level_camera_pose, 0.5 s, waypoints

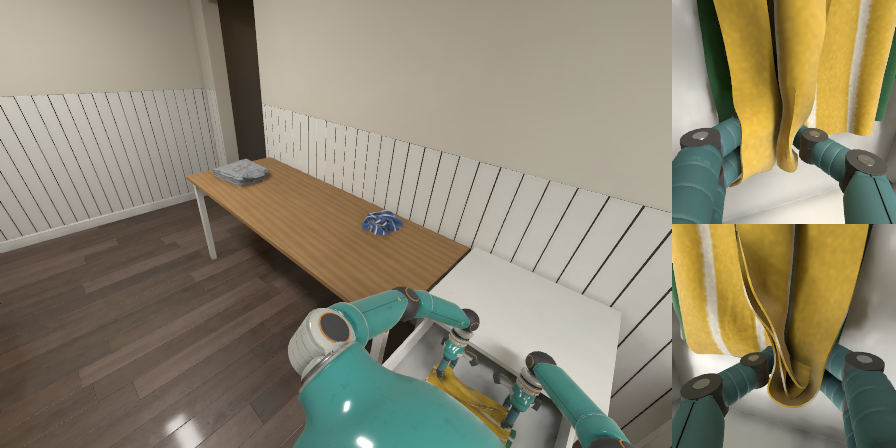R 568 950 417, -21 96 -21, 62 29 73, 2, tips 0 -8 144, 12 9 146, -12 12 146. L 419 950 566, -20 96 -22, -72 -29 -63, 3, tips 0 9 144, 12 -11 146, -12 -11 145. Base. Camera 1666, 2 52 85, 100 -5 0
R642738354479596479562529573002t500500500i500500500m500500500 L605738392480596478428471437003t500500500i500500500m500500500 B500500500

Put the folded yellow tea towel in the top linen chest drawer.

R643739355489599488570517570020t500488502i500510501m500505501 L606738393489599488431484430020t500511502i500492502m500493502
